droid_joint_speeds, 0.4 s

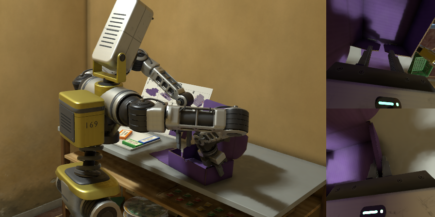R joints 94 45 -123 118 -138 57 -89, 459 -170 40, 52 4 -86, 6 -100 -1, 10. L joints 110 15 -127 95 -73 57 -18, 445 60 83, 4 0 -100, -100 -4 -4, 45. Torso joints 427. Base. Camera -667 -1367 768, 55 79 -28, 83 -56 5

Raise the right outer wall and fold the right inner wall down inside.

[-0.12, -0.04, -0.02, -0.10, -0.10, -0.05, 0.03, 0.92, 0.00, 0.00, 0.00, 0.00, 0.00, 0.00, 0.00, 0.59, -0.001, 0.000, 0.000, 0.000]
